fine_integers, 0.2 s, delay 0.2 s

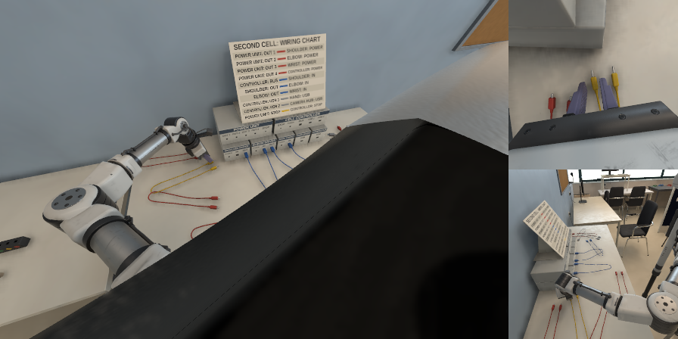R 798 -204 42, -3 -34 -94, -100 9 0, 25. Base. Head -37 51. Camera 231 -46 632, 50 -38 -78, -60 -80 0
79796,-20378,4200,19353,-21151,3406,2473,0,0,0,-6484,8919

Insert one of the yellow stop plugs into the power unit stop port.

79722,-20462,1566,19358,-21155,3412,2473,22,-12,-1,-6484,8919
